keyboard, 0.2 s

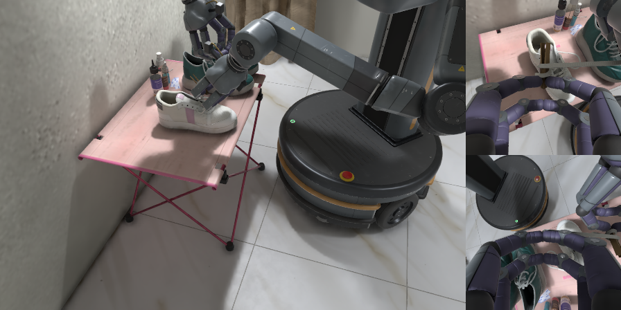R -43 564 1023, 42 91 -9, -56 18 -81, 0, tips 22 -7 157, 22 7 158, -22 7 158, -22 -7 158. L -82 621 890, -46 81 37, 63 0 78, 4, tips 22 12 156, 22 -11 157, -22 -6 155, -22 6 154. Camera 1196, -2 69 73, 100 2 0

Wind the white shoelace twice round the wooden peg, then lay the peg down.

R> a2 f20 w19 i2 L> x4 index 0 1 -1
